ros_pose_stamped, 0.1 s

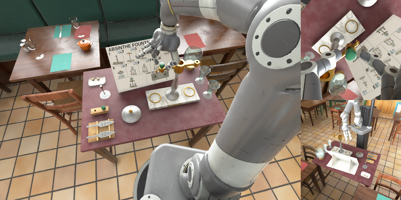R 512 207 1084, 1 5 -100, 34 94 5, 39, tips 0 -33 176, 30 119 162, 0 30 178, -30 121 159. Base. Camera 7 170 1585, 50 10 -86, 19 -98 0
pose: {position: {x: 0.5120, y: 0.2075, z: 1.0841}, orientation: {x: 0.173, y: 0.985, z: 0.026, w: 0.001}}
gripper: {position: 0.0394}
thumb: {thumb_x: 0.0000, thumb_y: -0.0326, thumb_z: 0.1761}
index: {index_x: 0.0303, index_y: 0.1185, index_z: 0.1624}
middle: {middle_x: 0.0000, middle_y: 0.0301, middle_z: 0.1782}
ring: {ring_x: -0.0303, ring_y: 0.1212, ring_z: 0.1595}
base: {forward: 0.0000, left: 0.0000, turn_left: 0.000}

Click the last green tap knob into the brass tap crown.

pose: {position: {x: 0.5112, y: 0.2064, z: 1.1040}, orientation: {x: 0.173, y: 0.985, z: 0.026, w: 0.002}}
gripper: {position: 0.0400}
thumb: {thumb_x: 0.0000, thumb_y: -0.0328, thumb_z: 0.1761}
index: {index_x: 0.0303, index_y: 0.1236, index_z: 0.1578}
middle: {middle_x: 0.0000, middle_y: 0.0303, middle_z: 0.1781}
ring: {ring_x: -0.0303, ring_y: 0.1238, ring_z: 0.1577}
base: {forward: 0.0001, left: 0.0000, turn_left: 0.000}
